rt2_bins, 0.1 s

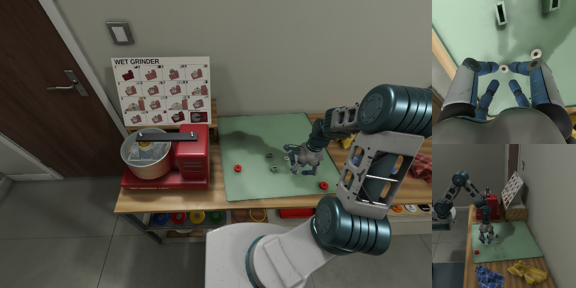R 442 -224 50, 0 0 -100, 60 -80 0, 38, tips 0 -28 158, 28 0 158, 0 29 157, -29 0 157. Base. Camera 15 163 776, 62 0 -79, -1 -100 0

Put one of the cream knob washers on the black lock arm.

0 128 128 122 128 128 128 195 128 128 128 128 128 128 128 128 128 128 128 128 128 128 128
